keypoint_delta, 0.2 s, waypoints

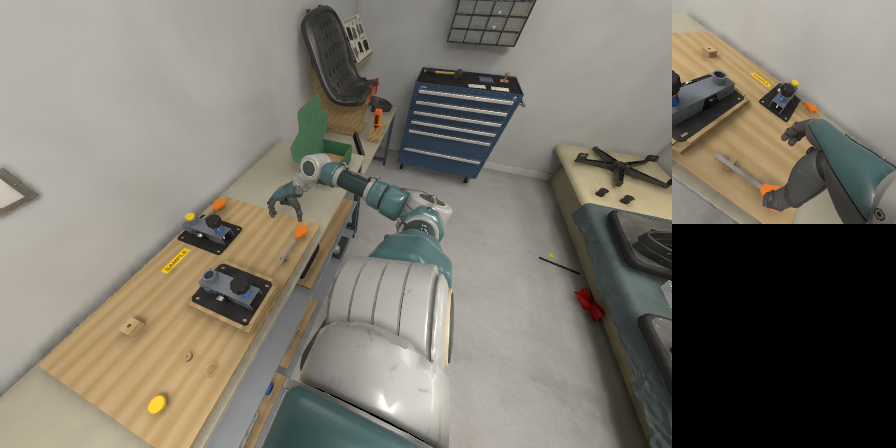R -171 563 528, -5 99 -14, -97 -1 25, 80, tips 15 -1 125, 24 94 125, 6 95 125, -10 40 66, -21 39 60. Base. Head -68 49. Camera 750, 0 75 66, 100 0 0

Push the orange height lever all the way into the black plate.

R516531537502499488496501501t500500500i500500500m500500500l500500500 B500500500
